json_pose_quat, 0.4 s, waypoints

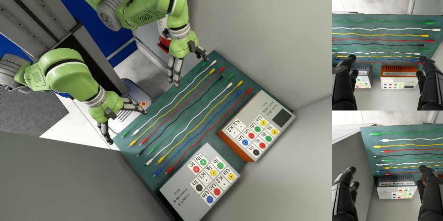R 456 -74 228, 31 -3 -95, 12 99 0, 126, tips 18 -74 147, 18 74 147, -18 74 147, -18 -74 147. L 494 225 228, 31 -3 -95, 12 99 1, 126, tips 18 74 147, 18 -74 147, -18 -74 147, -18 74 147. Base. Camera 664 -54 746, -24 19 -95, 76 65 -6
{"right": {"position": [0.456, -0.074, 0.228], "rotation": [0.159, 0.060, 0.985, -0.007], "gripper": 0.126, "thumb": [0.018, -0.074, 0.147], "index": [0.018, 0.074, 0.147], "middle": [-0.018, 0.074, 0.147], "ring": [-0.018, -0.074, 0.147]}, "left": {"position": [0.494, 0.225, 0.228], "rotation": [0.158, 0.060, 0.986, -0.006], "gripper": 0.126, "thumb": [0.018, 0.074, 0.147], "index": [0.018, -0.074, 0.147], "middle": [-0.018, -0.074, 0.147], "ring": [-0.018, 0.074, 0.147]}, "base": [0.000, 0.000, 0.000]}

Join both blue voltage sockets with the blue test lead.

{"right": {"position": [0.466, -0.068, 0.224], "rotation": [0.154, 0.060, 0.986, -0.011]}, "left": {"position": [0.503, 0.231, 0.222], "rotation": [0.152, 0.059, 0.987, -0.009]}, "base": [0.085, 0.032, 0.000]}
